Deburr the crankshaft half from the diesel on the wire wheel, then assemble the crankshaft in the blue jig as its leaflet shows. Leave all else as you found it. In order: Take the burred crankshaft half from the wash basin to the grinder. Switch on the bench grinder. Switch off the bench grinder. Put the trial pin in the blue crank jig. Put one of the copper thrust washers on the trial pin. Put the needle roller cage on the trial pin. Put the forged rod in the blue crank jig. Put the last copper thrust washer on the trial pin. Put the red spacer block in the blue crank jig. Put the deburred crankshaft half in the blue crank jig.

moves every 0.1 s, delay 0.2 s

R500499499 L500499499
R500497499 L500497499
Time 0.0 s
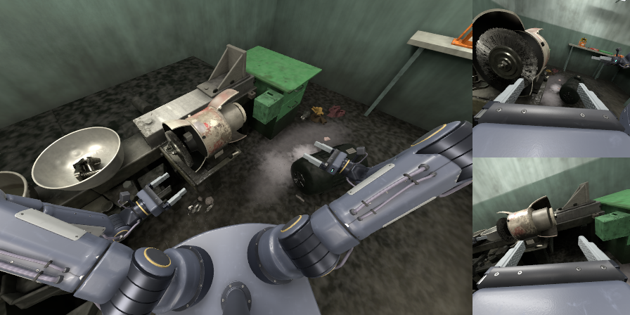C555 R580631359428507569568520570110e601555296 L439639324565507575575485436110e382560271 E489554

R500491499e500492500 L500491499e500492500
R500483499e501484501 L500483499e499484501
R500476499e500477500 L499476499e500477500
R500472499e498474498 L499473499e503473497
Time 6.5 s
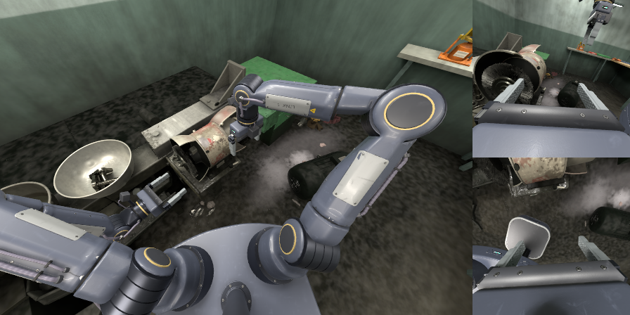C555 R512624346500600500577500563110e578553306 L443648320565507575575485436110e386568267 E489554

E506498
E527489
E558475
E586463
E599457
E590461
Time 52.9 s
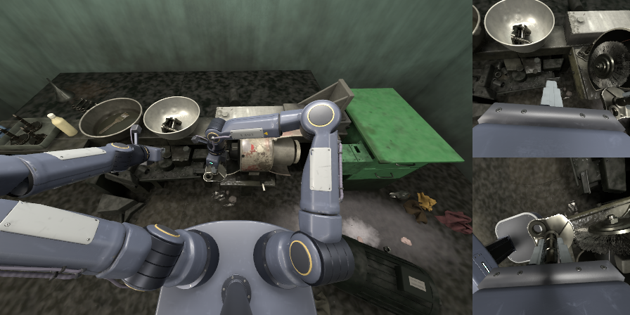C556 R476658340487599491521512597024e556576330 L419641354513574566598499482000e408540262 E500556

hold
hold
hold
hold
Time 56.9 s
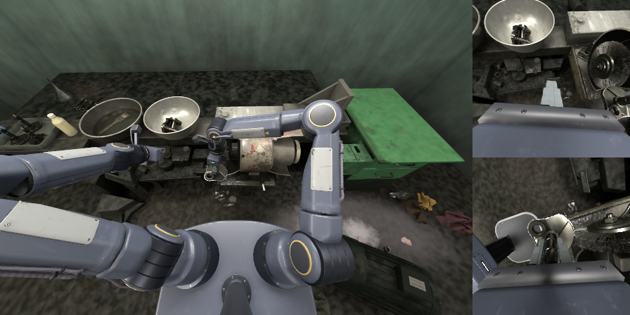C556 R477658341487599491521512597024e557576329 L419641354513574566598499482000e407540262 E500556

hold
R501496500
hold
hold
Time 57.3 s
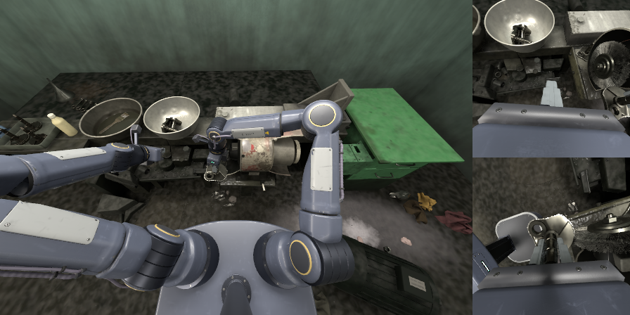C556 R477658341487599491521512597024e557576330 L419641354513574566598499482000e407540262 E500556

hold
hold
hold
hold
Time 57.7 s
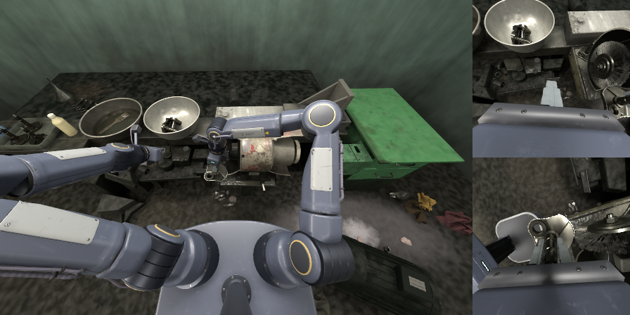C556 R477658341487599491521512597024e557576330 L419641354513574566598499482000e408540262 E500556

R502496501
hold
hold
hold
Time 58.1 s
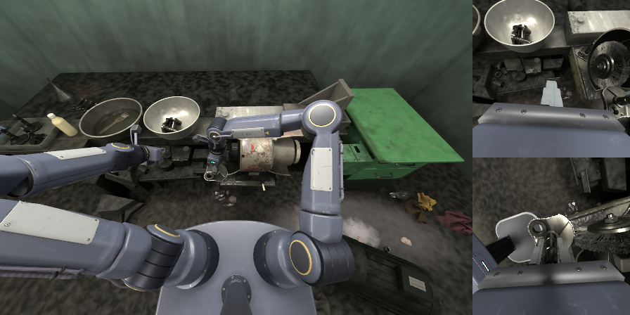C556 R477658341486599491521512597024e557576330 L419641354513574566598499482000e408540262 E500556

hold
hold
hold
hold
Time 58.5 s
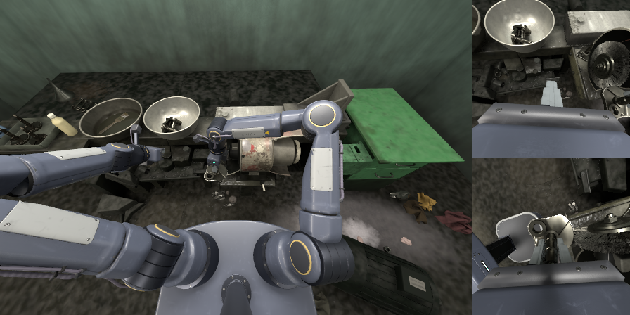C556 R477658341486599490521512597024e557576330 L419641354513574566598499482000e408540262 E500556

hold
hold
hold
hold
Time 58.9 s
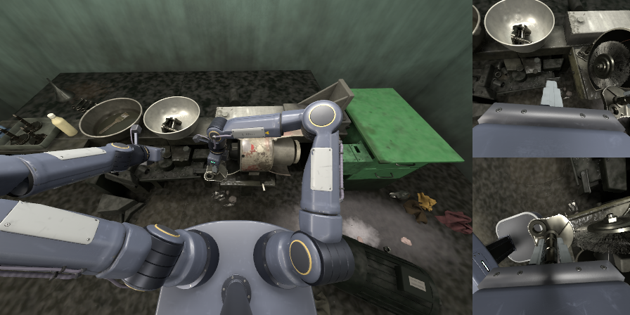C556 R477658341486599490521512597024e557576330 L419641354513574566598499482000e408540262 E500556

hold
hold
R501496501
hold
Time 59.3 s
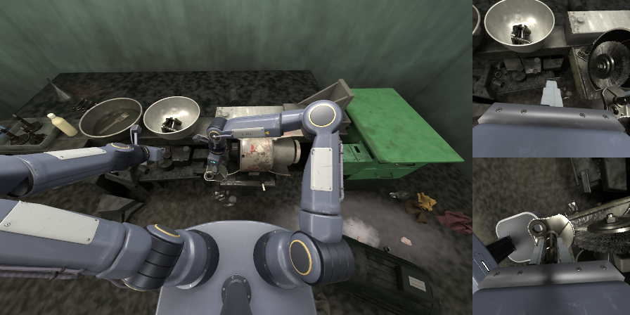C556 R477658341486599490521512597024e557576330 L419641354513574566598499482000e408540262 E500556

hold
R502495501
hold
hold
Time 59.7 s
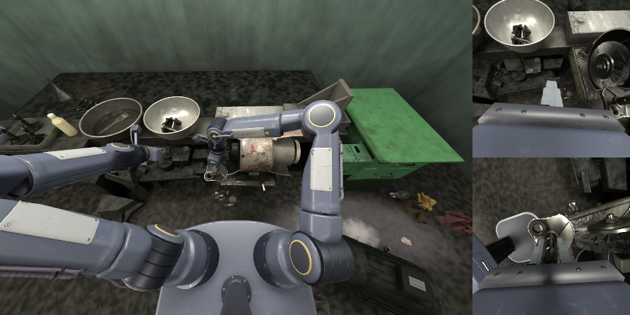C556 R477658341486599490521513597024e557576330 L419641354513574566598499482000e408540262 E500556

hold
R501496500
R501495499
R500495498
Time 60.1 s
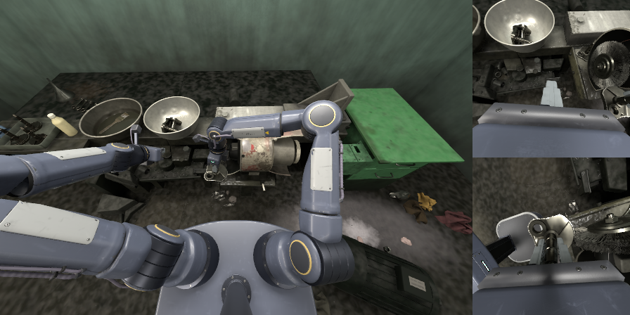C556 R477658341486599490521513597024e557577330 L419641354513574566598499482000e408540262 E500556

R500495497501501500500
R498496496499507499500
R497495495498513498500
R497495496498516497500
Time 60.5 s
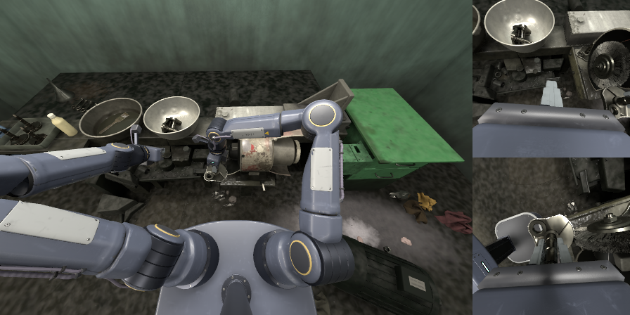C556 R476658341487599492522511597024e557576329 L419641354513574566598499482000e408540262 E500556

R498496498498517496500
R499496499498518496500
R500496499497518496500
R500495499498517497500
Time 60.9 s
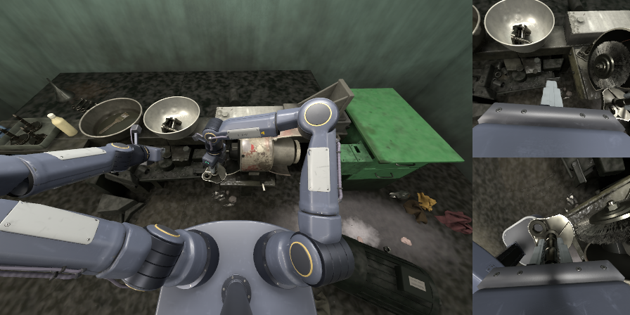C556 R475658340490599491545513588024e553574329 L419641354513574566598499482000e407540262 E500556

R500496499498517496500
R499496499498517496500
R500496499498517496500
R501496501498517497500
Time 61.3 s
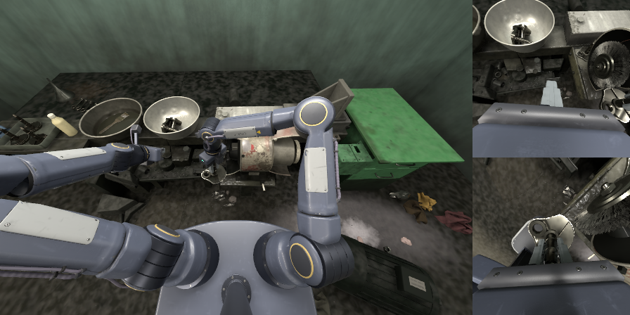C556 R474658339493599490566512574024e550572328 L419641354513574566598499482000e407540262 E500556

R502495502498516497500
R502496502498510498500
R501496500499504499500
hold
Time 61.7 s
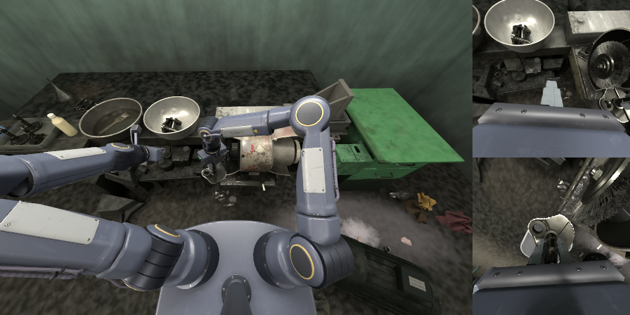C556 R475658340495599488582511556024e548571327 L419641354513574566598499482000e408540262 E500556

hold
R501496499500500500500
hold
hold
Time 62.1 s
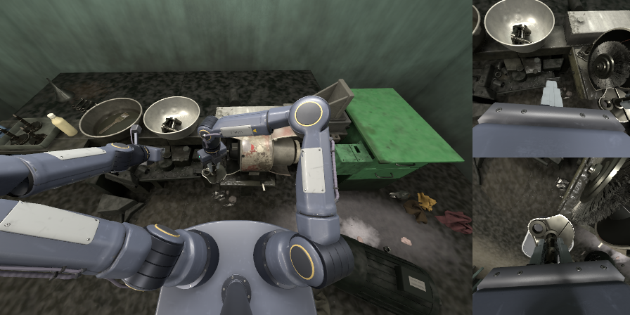C556 R475658340496599488583510555024e547571327 L419641354513574566598499482000e408540262 E500556

hold
hold
hold
hold
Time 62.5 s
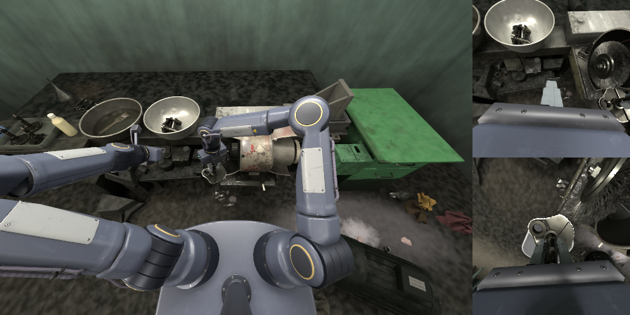C556 R475658340496599488583510555024e547571327 L419641354513574566598499482000e408540262 E500556

hold
hold
hold
hold
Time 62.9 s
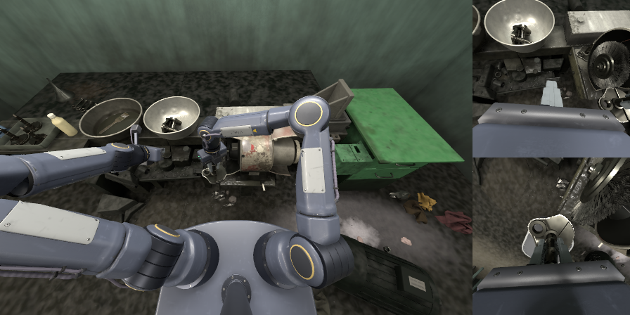C556 R475658340496599488583510555024e547571327 L419641354513574566598499482000e408540262 E500556

hold
hold
hold
hold
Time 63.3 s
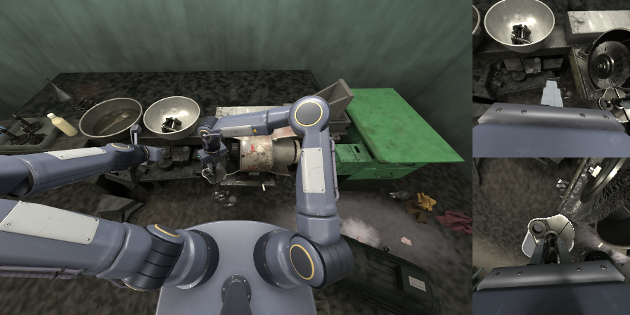C556 R475658340496599488583510555024e547571327 L419641354513574566598499482000e408540262 E500556

hold
hold
R502495501500498500500
R503494502500496501500
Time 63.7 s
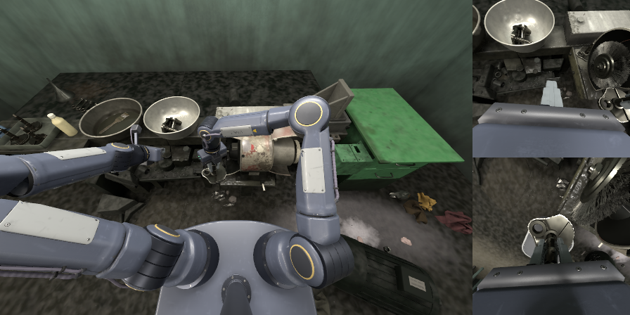C556 R475658340496599488583510555024e547571327 L419641354513574566598499482000e408540262 E500556

R503495503
R502496502
hold
R501496500
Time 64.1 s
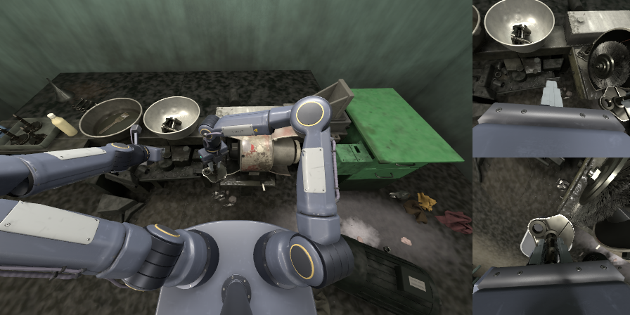C556 R475658341495599488581511558024e548571327 L419641354513574566598499482000e408540262 E500556

hold
hold
hold
hold
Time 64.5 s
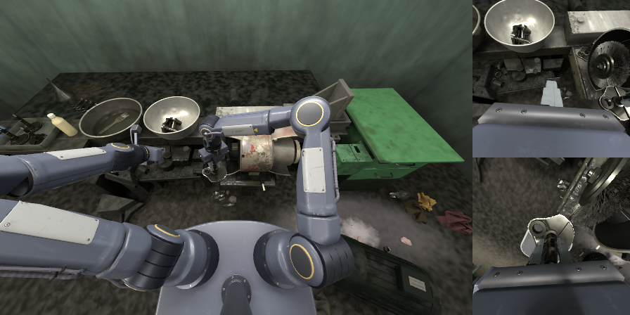C556 R475658342495599487581511557024e548572328 L419641354513574566598499482000e408540262 E500556

hold
R502495500
hold
hold
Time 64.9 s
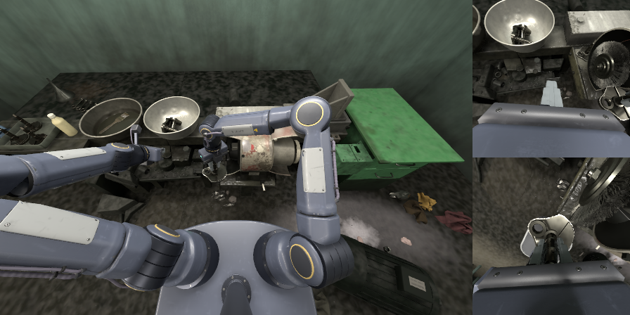C556 R475658342495599487581511558024e548572327 L419641354513574566598499482000e408540262 E500556

R501496500
hold
hold
hold
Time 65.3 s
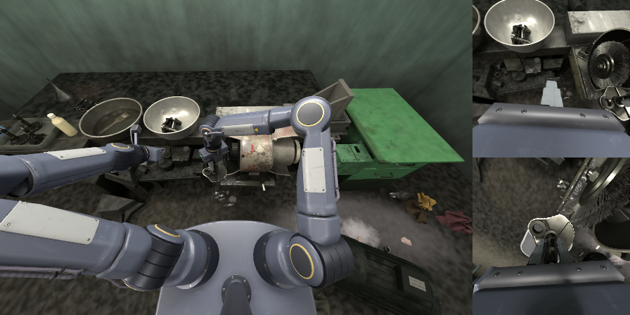C556 R476658342495599487581512558024e549572328 L419641354513574566598499482000e408540262 E500556

hold
hold
hold
R501496500
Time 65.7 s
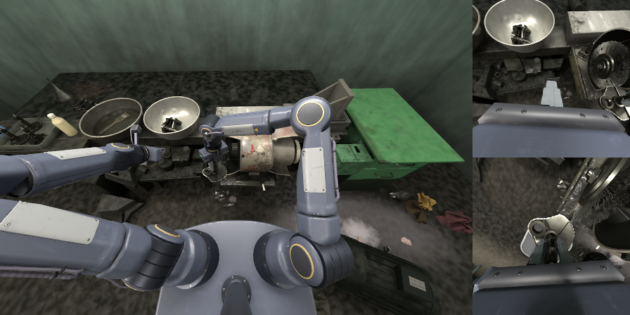C556 R476658342495599487581512557024e549572328 L419641354513574566598499482000e408540262 E500556

hold
hold
hold
hold
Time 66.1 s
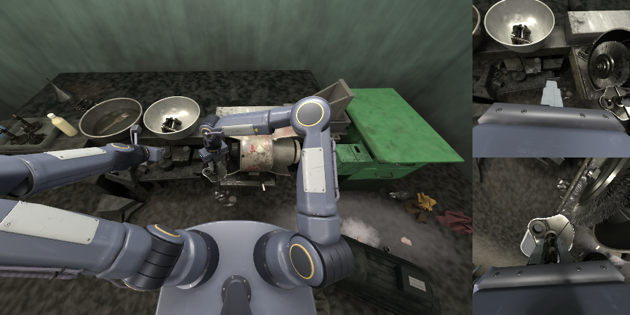C556 R475658342495599487581512557024e549572328 L419641354513574566598499482000e408540262 E500556

hold
hold
hold
hold
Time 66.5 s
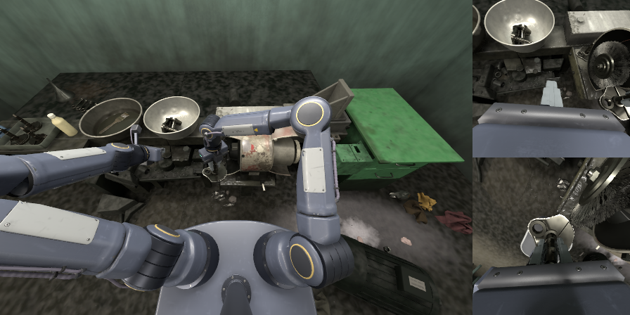C556 R475658342495599487581512557024e549572328 L419641354513574566598499482000e408540262 E500556

hold
hold
R501495501
hold
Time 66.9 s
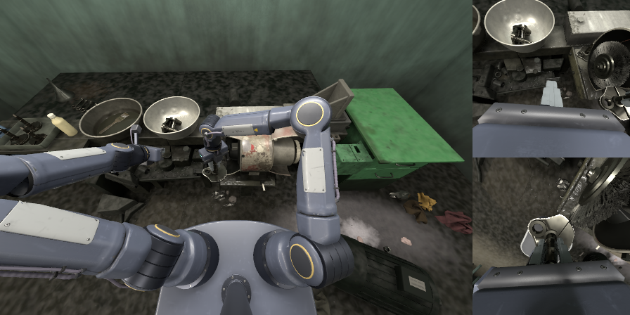C556 R475658342495599487581512557024e549572328 L419641354513574566598499482000e408540262 E500556

R501496501
hold
hold
hold
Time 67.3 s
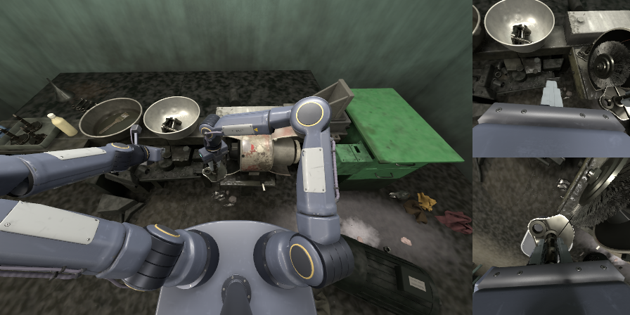C556 R475658342495599487581512557024e549572328 L419641354513574566598499482000e408540262 E500556

hold
R501495499
R500495497
R499495496501501499500
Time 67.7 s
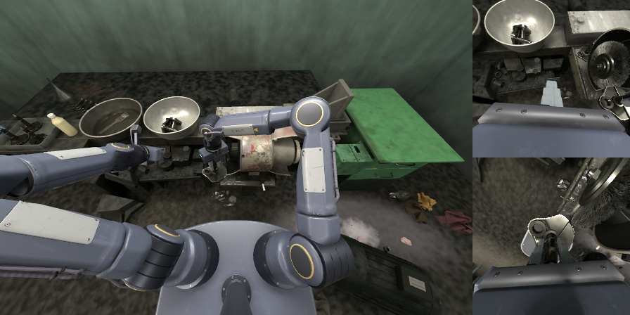C556 R475658342495599487581512557024e548572328 L419641354513574566598499482000e408540262 E500556

R497495495500507499500
R495494496499514498500
R495494498498518498500
R496495499498518498500
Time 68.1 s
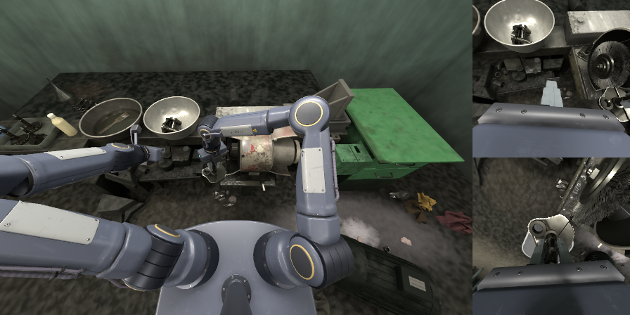C556 R474658341495599488585511552024e547571327 L419641354513574566598499482000e408540262 E500556

R498495500498518498500
R499494501498518498500
R499494502498518498500
R499495502498518498500
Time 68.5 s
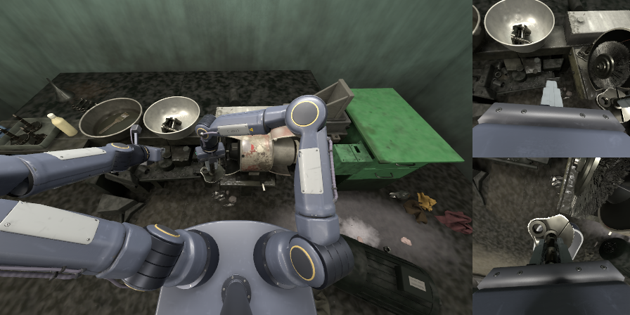C556 R472657341495599486596509528024e545570326 L419641354513574566598499482000e408540262 E500556

R499495501498518498500
R500495501498518498500
R499494501498518498500
R499494502498518498500
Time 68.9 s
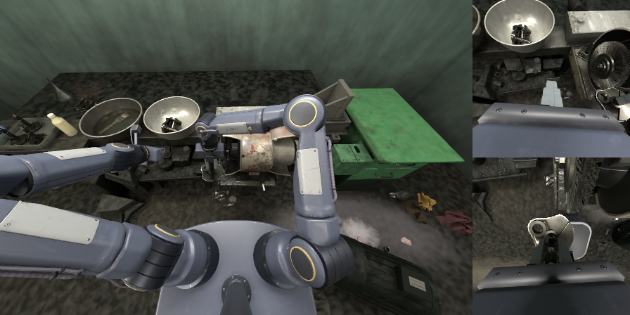C556 R472657342494599485600506502024e543569325 L419641354513574566598499482000e408540262 E500556

R499495502498518498500
R499495501498518498500
R500495502498518498500
R501494503498519498500
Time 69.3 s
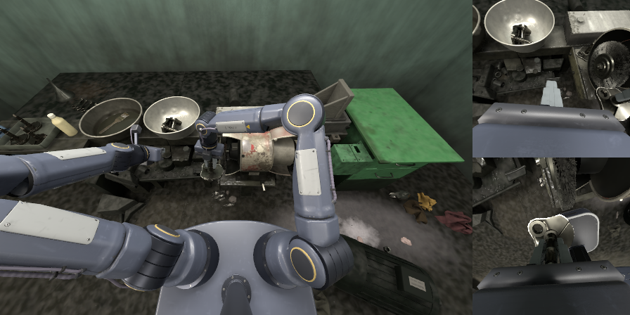C556 R471656343493599484597503477024e542568325 L419641354513574566598499482000e408540262 E500556

R502494505498519498500
R503494505498517498500
R503495504498510499500
hold
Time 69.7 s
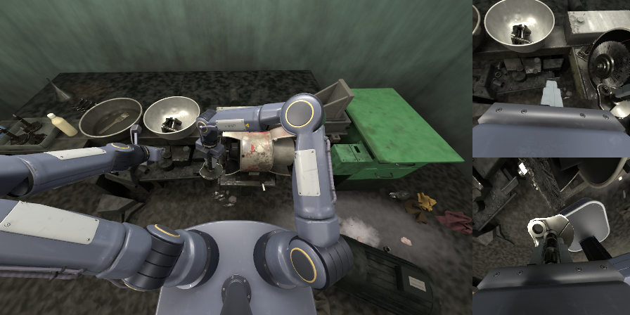C556 R471656344492598484589499454024e541566324 L419641354513574566598499482000e408540262 E500556

hold
hold
hold
hold
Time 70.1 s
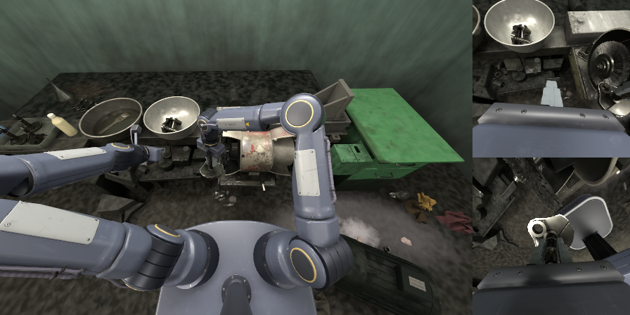C556 R471656345492598483584498446024e541566324 L419641354513574566598499482000e408540262 E500556

hold
hold
hold
hold
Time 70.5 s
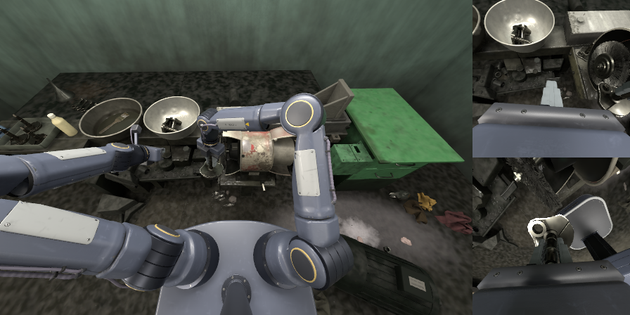C556 R471656345492598483584498446024e541566324 L419641354513574566598499482000e408540262 E500556

hold
hold
hold
hold
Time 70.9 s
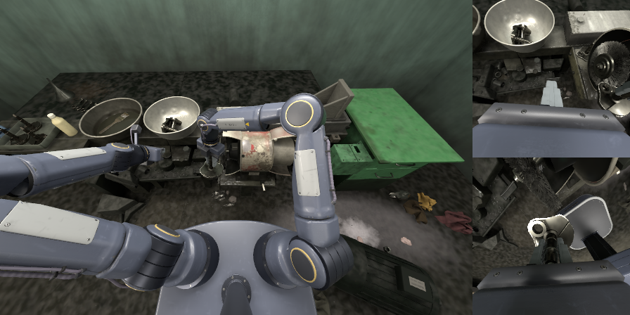C556 R471656345492598483584498446024e541566324 L419641354513574566598499482000e408540262 E500556

hold
hold
hold
hold
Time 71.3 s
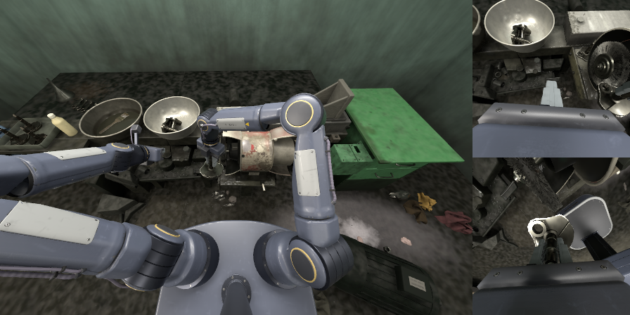C556 R471656345492598483584498446024e541566324 L419641354513574566598499482000e408540262 E500556

hold
hold
hold
hold
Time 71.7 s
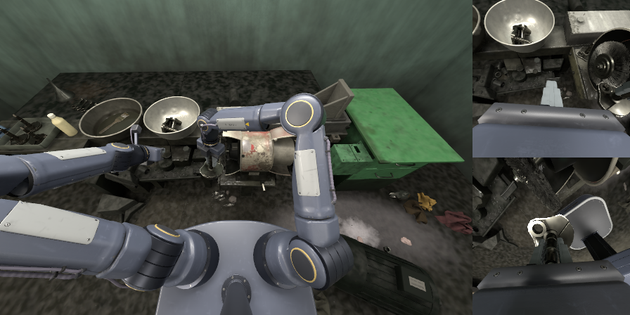C556 R471656345492598483584498446024e541566324 L419641354513574566598499482000e408540262 E500556

R502496500
R502496502
R502497503500501500500
R502497502
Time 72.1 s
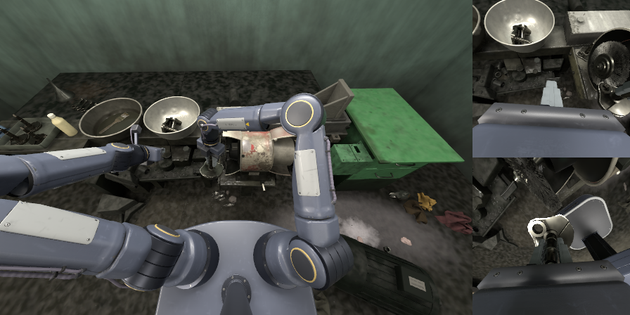C556 R472656345492598483584498446024e541566324 L419641354513574566598499482000e408540262 E500556

R502496501
hold
R501496500
hold
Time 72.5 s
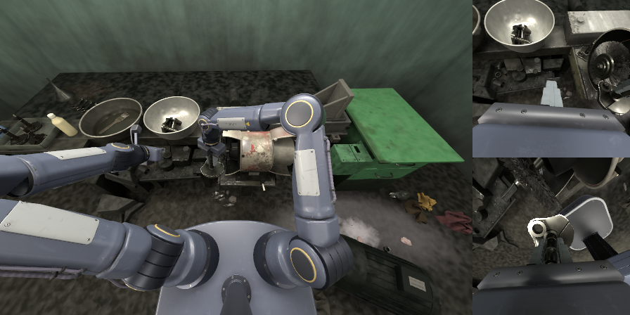C556 R472656347492598483584498446024e541567324 L419641354513574566598499482000e408540262 E500556

hold
hold
hold
hold
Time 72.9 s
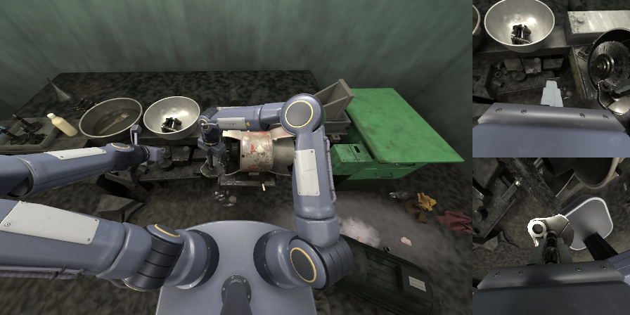C556 R472656347492598483584498446024e541567324 L419641354513574566598499482000e408540262 E500556

R501496500
hold
hold
hold
